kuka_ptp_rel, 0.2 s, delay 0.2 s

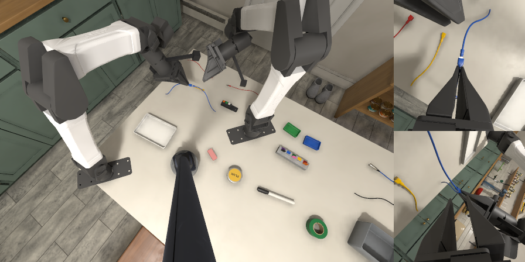R joints -1 5 118 69 26 -51, 279 -164 118, -7 90 -42, -64 28 71, 23. L joints 48 25 85 58 72 110, 292 -89 105, -9 -36 -93, -87 48 -10, 4. Camera -106 -16 619, 35 -10 -93, -28 -96 0

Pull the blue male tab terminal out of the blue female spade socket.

R: PTP_REL {A1 2.31, A2 -0.25, A3 2.54, A4 -6.50, A5 -0.81, A6 4.56}
L: GRIP(0.0)
